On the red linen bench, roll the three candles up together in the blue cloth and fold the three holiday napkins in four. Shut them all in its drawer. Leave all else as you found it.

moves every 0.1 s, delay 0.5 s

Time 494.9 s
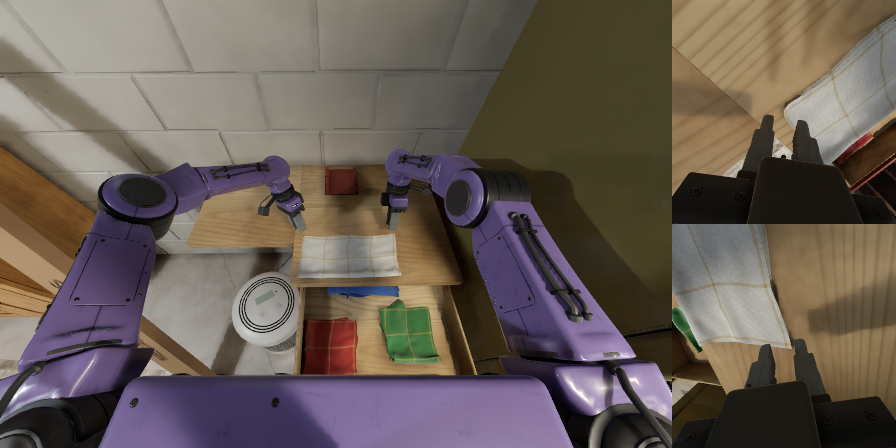C554 R547659362500594466500534594027e557564310 L468659360524594475566465433027e419569308 E500554

R516496460507499499500 L541494460508514501500e513476499
R516496459507499498500 L542494459508514500500e517479500
R515496459506500498500 L542495459507514500500e521481500
R514497460505500499504 L542497461507514500504e524486501
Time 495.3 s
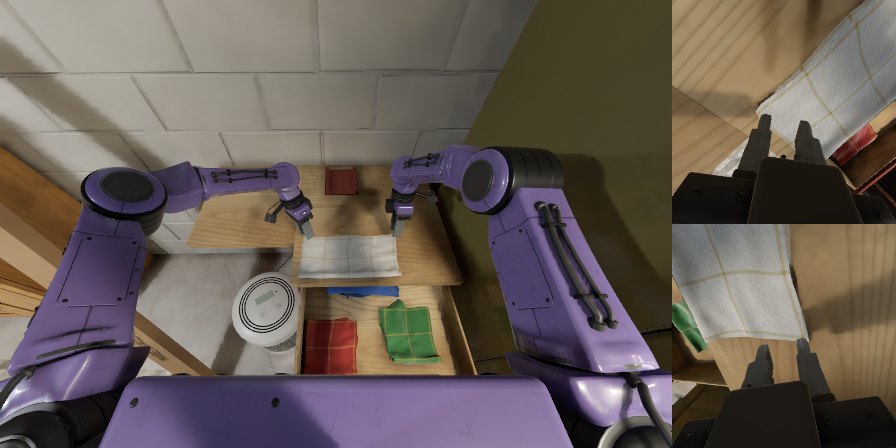C554 R551659354501596471500529596029e558550307 L477658351521596480558471424029e418563308 E500554

R513499463505500499500 L542499463506513500500
R512500465504500499500 L543501466506513499500
R511502466504500499500 L545502467505513498500
R510503466504500499500 L546503468505514498500
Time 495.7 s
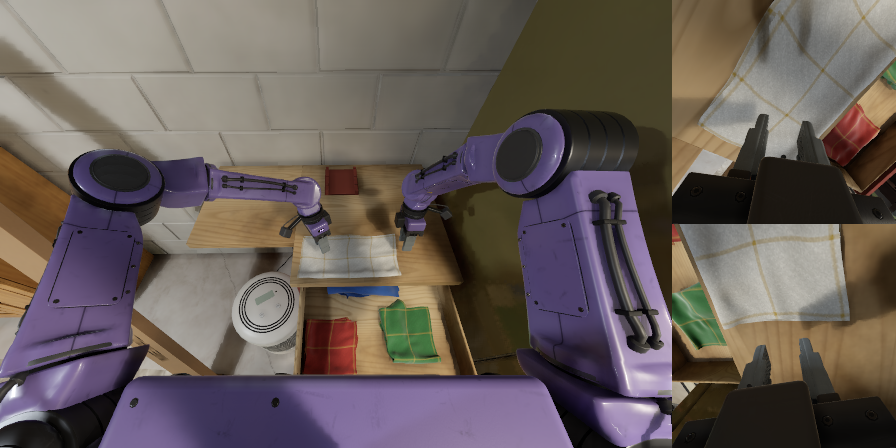C554 R555658342502598479500521598034e559539303 L490656340517597485546479414034e422557308 E500554

R509504466504500499500 L547505468505514498500
R509505466504500500504 L548506469505514497504e538506499
R509506466504500500500 L548507469505513497500
R509507466504500500505 L546508469504512497500
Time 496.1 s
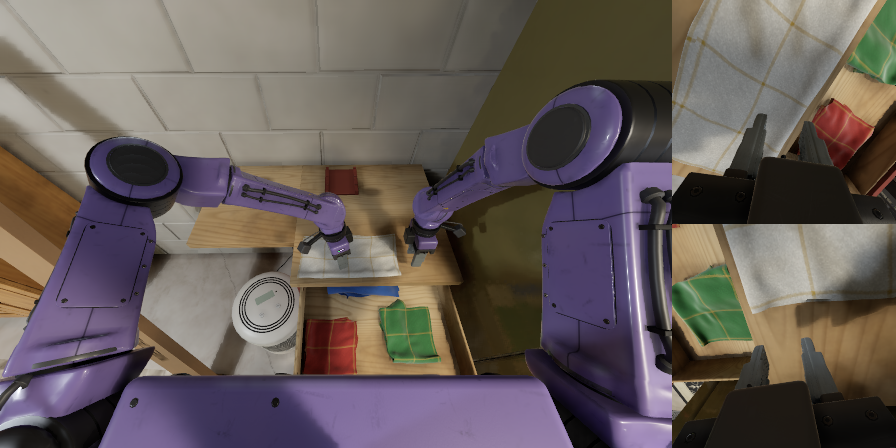C554 R560657330504599485500515599038e560530298 L504656327516598490532485407038e431553308 E500554

R508507466503500499500 L542509468504510497500
R508508465502500499500 L538510468503509497500
R508508464502500499500 L533510468502507497500e530507493
R508509463 L527512467501505497503e523512495
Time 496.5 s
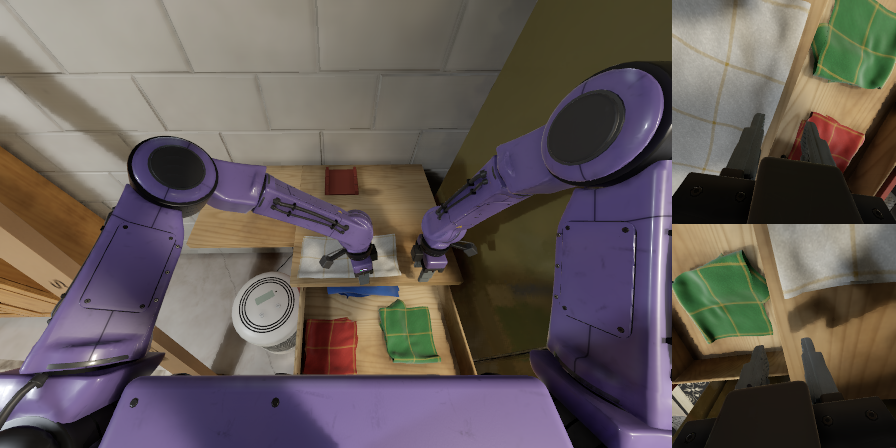C554 R563659318504599490500510600042e561526294 L520658317517598493516490402042e444552308 E500554

R508512461 L521514464501503497500e516517498
R508516459 L516517461e511523500
R509521456 L513521458500500498500e509529501
R510525454 L511525455500500498500e508537501
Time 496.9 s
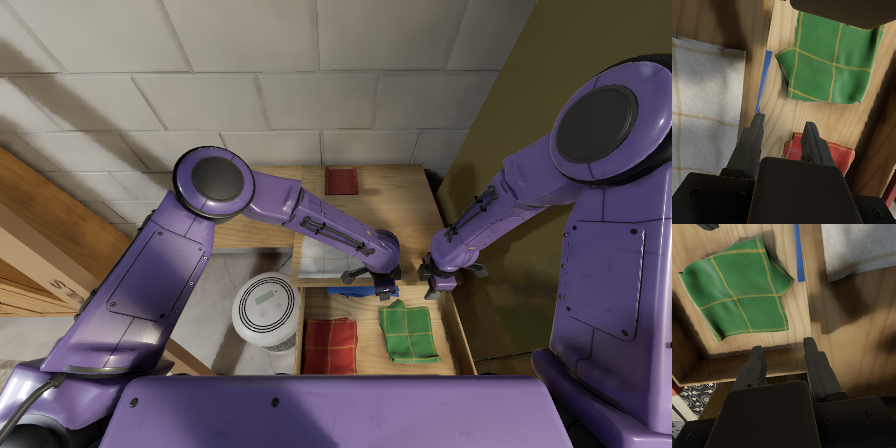C554 R566661307505600494500506600043e561524293 L534661306519598495504494400042e457554306 E500554

R510527454e508536523 L509528455500500498500e506542500
R509529456 L508529456500500498500e503547499
R507528461 L506527460e502547497
R505526466 L504526465500499498500e498546496
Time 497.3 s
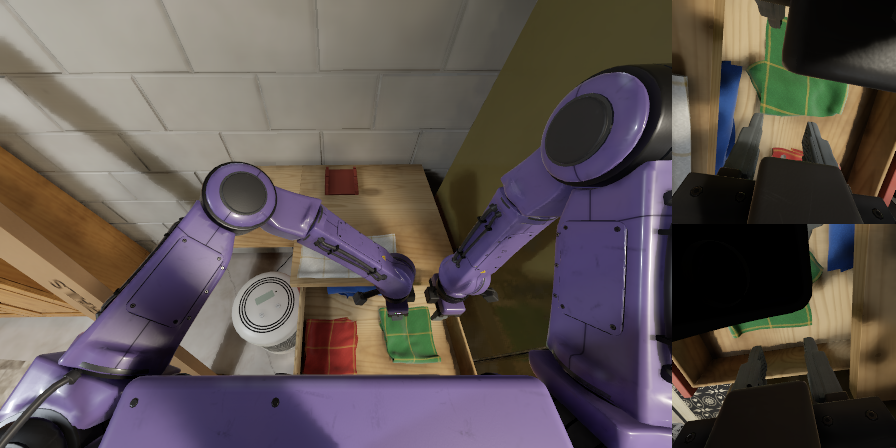C554 R568666293505600495500505600043e561526295 L541666294521598495500495400045e463560305 E500554

R503523472 L502523472e498543494
R501521477 L501522478e496539493
R500520481 L500520482e496536492
R500519484 L500519484e495533492
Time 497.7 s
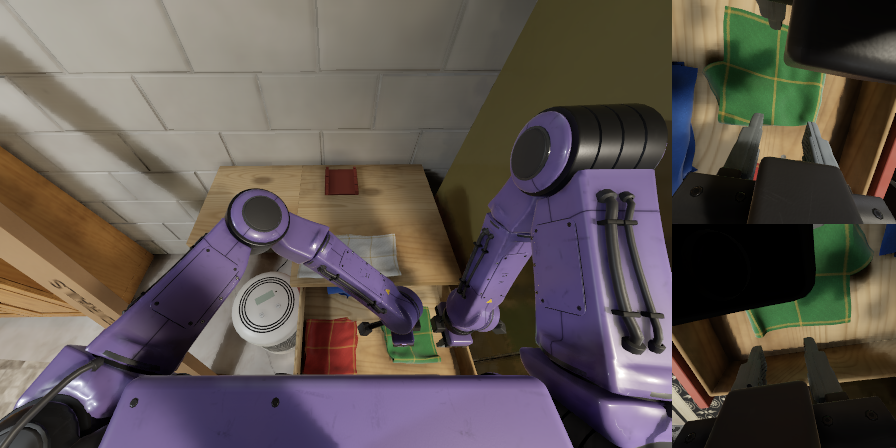C554 R571675278505600495500505600043e563537302 L544675279523597495500495400045e466573305 E500554

R500516487 L500516487e495528492
R500512490 L500512490e496522493
R500507494 L499507494e497515495
Le498507498
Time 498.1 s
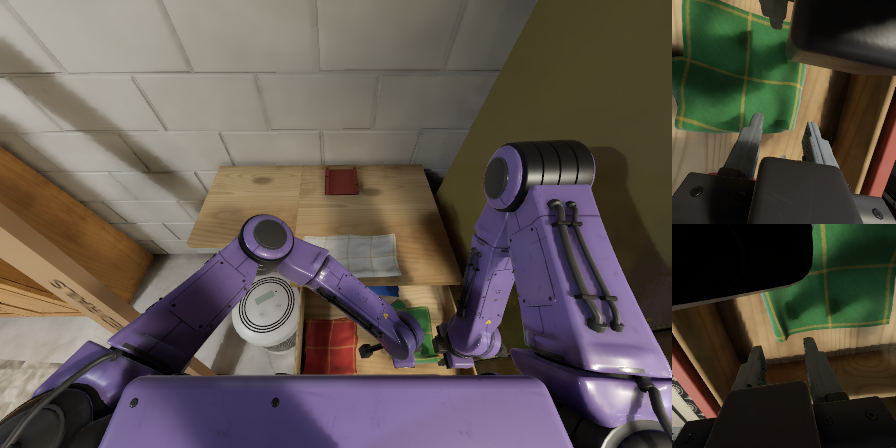C554 R573684268505600495500505600043e564554308 L545684269524597495501495400045e465591302 E500554

hold
R500500500
hold
hold
